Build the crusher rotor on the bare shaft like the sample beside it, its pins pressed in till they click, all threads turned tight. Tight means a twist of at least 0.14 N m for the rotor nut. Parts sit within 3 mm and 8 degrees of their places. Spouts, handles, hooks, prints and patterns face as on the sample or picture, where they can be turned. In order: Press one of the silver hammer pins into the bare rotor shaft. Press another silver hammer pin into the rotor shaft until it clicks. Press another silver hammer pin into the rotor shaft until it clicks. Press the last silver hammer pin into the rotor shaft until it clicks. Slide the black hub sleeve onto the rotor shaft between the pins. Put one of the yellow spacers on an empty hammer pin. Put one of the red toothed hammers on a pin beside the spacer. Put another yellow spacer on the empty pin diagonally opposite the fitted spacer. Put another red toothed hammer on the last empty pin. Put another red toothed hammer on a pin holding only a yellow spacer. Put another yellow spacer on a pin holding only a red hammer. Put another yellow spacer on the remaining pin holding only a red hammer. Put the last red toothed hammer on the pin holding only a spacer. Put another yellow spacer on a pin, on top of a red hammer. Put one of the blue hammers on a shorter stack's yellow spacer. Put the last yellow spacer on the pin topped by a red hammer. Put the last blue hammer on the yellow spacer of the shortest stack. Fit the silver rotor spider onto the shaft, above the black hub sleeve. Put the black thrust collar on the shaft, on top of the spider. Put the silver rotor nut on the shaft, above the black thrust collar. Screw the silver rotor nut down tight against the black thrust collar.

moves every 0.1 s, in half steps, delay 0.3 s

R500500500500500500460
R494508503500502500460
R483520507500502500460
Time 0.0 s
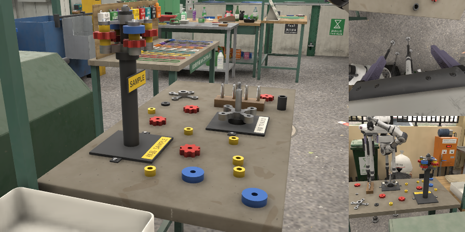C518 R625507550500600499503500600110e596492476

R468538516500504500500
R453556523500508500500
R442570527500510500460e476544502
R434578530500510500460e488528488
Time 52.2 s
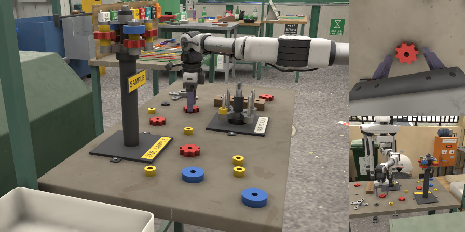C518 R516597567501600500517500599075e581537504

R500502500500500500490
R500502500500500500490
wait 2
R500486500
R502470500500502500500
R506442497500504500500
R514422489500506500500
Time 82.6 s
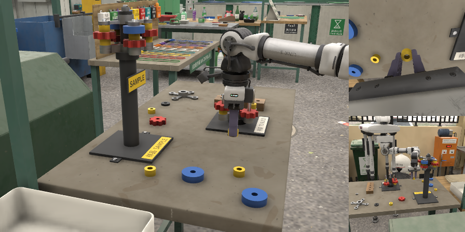C518 R538584479501600500521500598024e611533427

R503458605502506500500
R509458604502506500500
R515460603500506500500
R519460604500506500500
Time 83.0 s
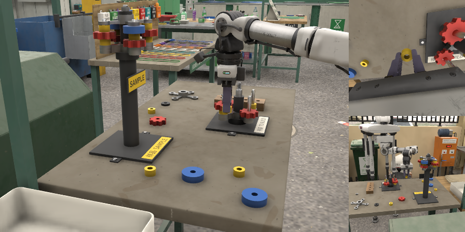C518 R537576501501600499524500597024e601527438

R523460604500506500500
R525466601502506500500
R524486595502506502500
R519512584
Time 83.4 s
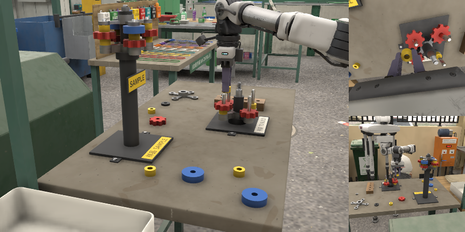C518 R540567523501600499528500596024e593522451

R512534555500504500500
R507542525
R501530506
hold
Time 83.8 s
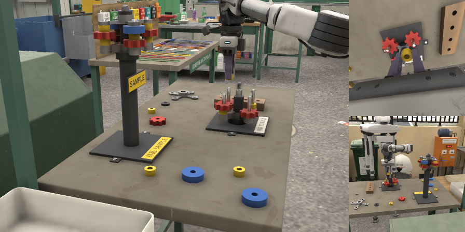C518 R545564543501600500532500595024e588520464

R500500500
hold
R500502500
R500510498
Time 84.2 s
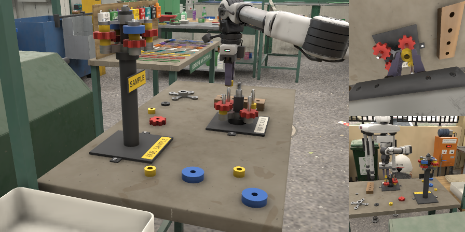C518 R545570546501600500533500594024e587523466

R500522498
R498536500
R498546500
R500550500
R500546500500500500510
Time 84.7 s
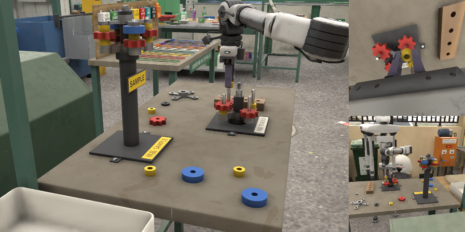C518 R546572546501600500533500594024e586524466

R500530500500500500508
R500512500500500500511
hold
hold
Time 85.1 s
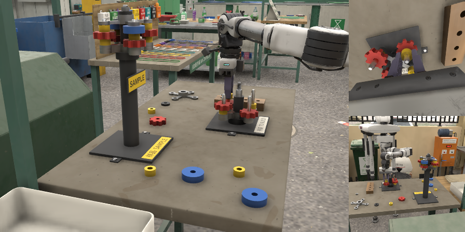C518 R545582546501600500533500594024e586529465

hold
hold
hold
R500484500500500500512
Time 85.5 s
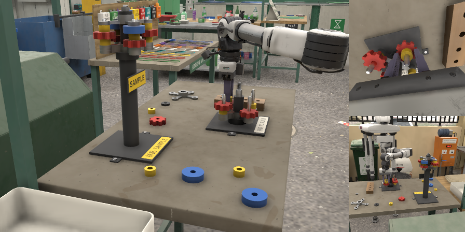C518 R545584546501600500533500594035e586529465

R500464500
R500434498500496500500
R499414492500494500500
R495414470500492500500
R488430443500490500500
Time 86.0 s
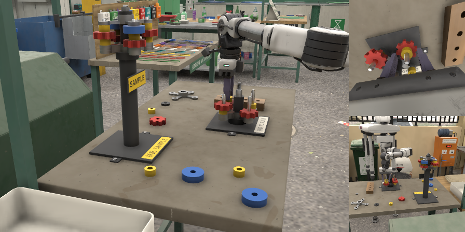C518 R545580546501600500533500594047e586528465

R481466416500490500500
R478498400500492500500
R477520395498492500500
R477528394498490500500
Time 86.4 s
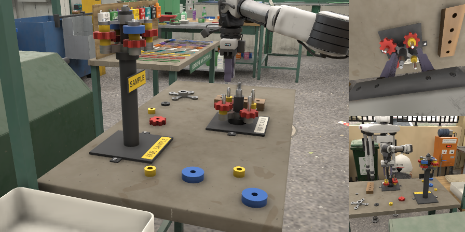C518 R544564540501600500528500596047e589519462

R481530396500490500500
R482530393500490500500
R486530393500492500500
R489530394500492500500
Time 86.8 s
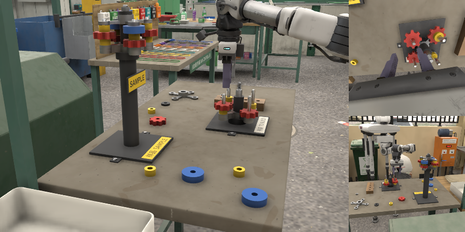C518 R539566519501600500521500598047e595521449

R493530394498492500500
R497530393498490500500
R501530394500490500500
R505530393500490500500
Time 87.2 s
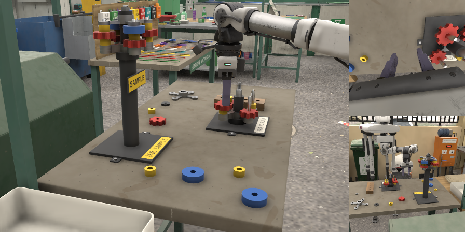C518 R536572497501600500515499599047e603525437

R507530393500492500500
R507530393498492500500
R507536397498490500500e539524468
R509544407500490498500
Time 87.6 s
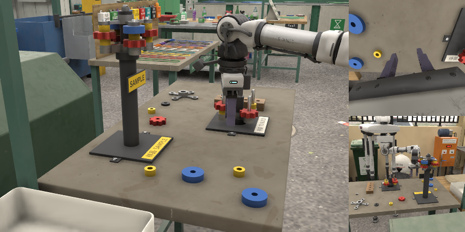C518 R536578474501600500508500600047e612529427

R506550432500492500500
R503548459
R501530482498498500500
R501512494
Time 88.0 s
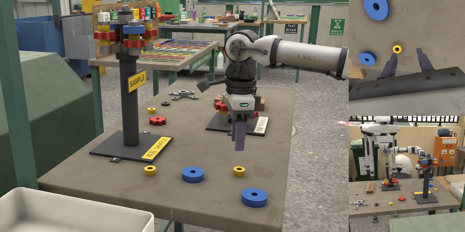C518 R537586453501600500501500600047e621534420

hold
hold
R500510500
R500520500
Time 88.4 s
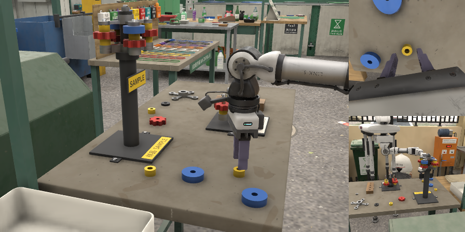C518 R537593448501600500499500600047e623537418

R500528500
R500528500500500500471
R500522500
R500512500
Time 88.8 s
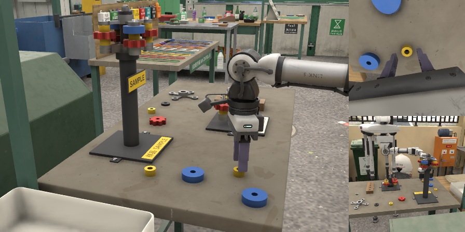C518 R537595448501600500499500600047e623538418

R498506500
R500502500
R500502500500500500490
R500502500500500500490
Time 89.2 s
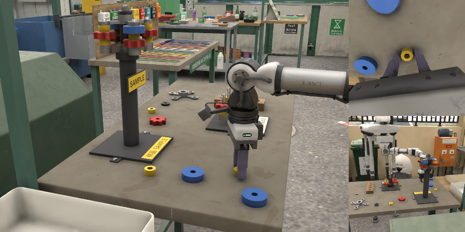C518 R537599448501600500499500600030e623540418

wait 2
R501484504
R502466510500502500500
R508446533500508500500
R517440560500510500500
R521442584500512500500
